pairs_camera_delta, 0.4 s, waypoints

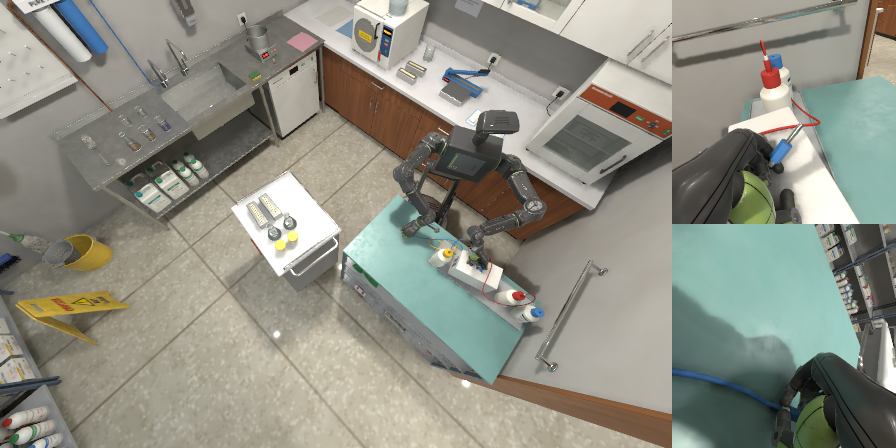R 443 49 1633, -17 1 99, -65 75 -12, 0, tips 16 35 106, 19 52 109, 7 44 64, -10 42 57, -22 41 52. L 763 241 1415, -21 71 67, -87 -46 21, 10, tips 18 -30 106, 17 -66 108, 7 -43 74, -10 -41 64, -22 -39 56. Base. Camera 1513, 1 -40 -91

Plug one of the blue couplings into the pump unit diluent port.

R: position x=+1 y=+1 z=+1 rotation rx=-0.1 ry=+0.1 rz=-0.1 thumb thumb_x=+1 thumb_y=+5 thumb_z=-2 index index_x=+1 index_y=-6 index_z=-4 middle middle_x=+0 middle_y=+0 middle_z=+0 ring ring_x=+0 ring_y=+0 ring_z=+0 little little_x=+1 little_y=+0 little_z=+1 | L: position x=+1 y=-2 z=+3 rotation rx=+0.9 ry=+0.3 rz=+0.2 grip=+4 thumb thumb_x=+0 thumb_y=+2 thumb_z=+0 index index_x=+0 index_y=+0 index_z=-1 middle middle_x=+0 middle_y=+0 middle_z=+1 ring ring_x=+0 ring_y=+0 ring_z=+1 little little_x=+0 little_y=+0 little_z=+3 | base forward=+0 left=+0 turn_left=+0.0
